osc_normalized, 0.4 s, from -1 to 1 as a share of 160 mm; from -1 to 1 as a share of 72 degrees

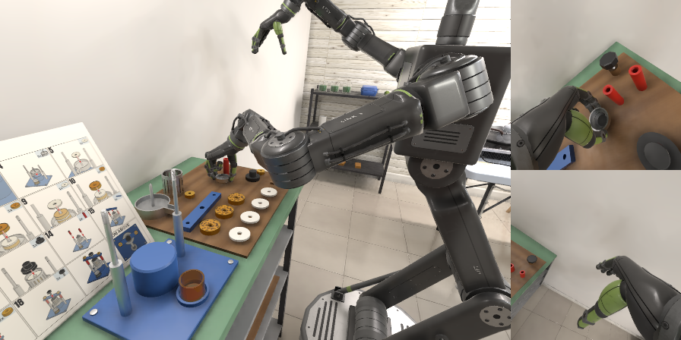R 548 -222 415, 0 0 -100, 100 0 0, 96, tips 15 -12 123, 21 106 124, 4 106 125, -13 107 122, -28 104 102. L 577 101 29, 0 0 -100, -100 0 0, 41, tips 15 -17 124, 23 -74 125, 6 -73 125, -10 -41 61, -20 -39 55. Base. Camera 193 816 416, 32 -85 -41, -93 -37 4

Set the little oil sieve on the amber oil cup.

[0.000, 0.000, 0.000, 0.000, 0.000, 0.000, -1.00, 0.000, 0.000, 0.000, 0.000, 0.000, 0.000, 0.000, 0.000, 0.000, 0.000, 0.000, 0.000, 0.000, 0.000, 0.000, -0.023, 0.035, 0.147, 0.001, 0.001, 0.014, 0.44, 0.000, 0.000, 0.000, 0.000, 0.000, 0.000, 0.000, 0.000, 0.000, -0.005, -0.005, -0.025, -0.006, -0.007, -0.017, 0.000, 0.000, 0.000]
